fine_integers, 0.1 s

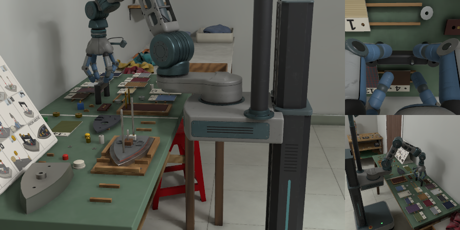R 545 -220 93, 1 -1 -100, 71 71 0, 54, tips 0 -36 157, 36 0 157, 0 36 157, -36 0 157. Base. Camera -12 1470 493, 15 -94 -31, -99 -15 -2
54478,-22015,9317,11941,28909,-27,5372,0,-3643,15703,3642,0,15691,0,3628,15686,-3624,0,15703,0,0,0

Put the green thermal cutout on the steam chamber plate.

54480,-22014,10608,11950,28931,-16,5346,0,-3630,15703,3680,0,15688,0,3629,15786,-3598,0,15699,0,1,1
